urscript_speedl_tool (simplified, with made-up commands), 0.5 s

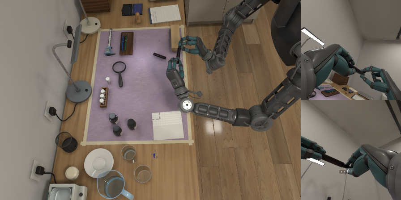R 89 989 837, -98 0 18, 3 -98 21, 7, tips 16 33 124, 25 54 126, 6 58 124, -10 43 56. L 67 985 732, 15 6 99, 66 74 -14, 12, tips 15 -33 124, 24 -59 125, 6 -60 125, -10 -41 61. Base. Camera 1243, -6 88 47, 100 7 0

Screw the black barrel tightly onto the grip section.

right: speedl(in_tool([0.000, 0.000, 0.000, 0.00, 0.00, 0.00]), a=5)
right: rq_move(255)
right: set_thumb([0.000, 0.000, 0.000])
right: set_index([0.000, 0.000, 0.000])
right: set_middle([0.000, 0.000, 0.000])
right: set_ring([0.000, 0.000, 0.000])
left: speedl(in_tool([0.002, 0.001, 0.004, 0.00, 0.00, 1.78]), a=5)
left: rq_move(255)
left: set_thumb([0.000, 0.004, 0.002])
left: set_index([0.000, 0.000, 0.000])
left: set_middle([0.000, -0.003, 0.002])
left: set_ring([0.000, 0.000, 0.000])
set_base([0.000, 0.000, 0.000])
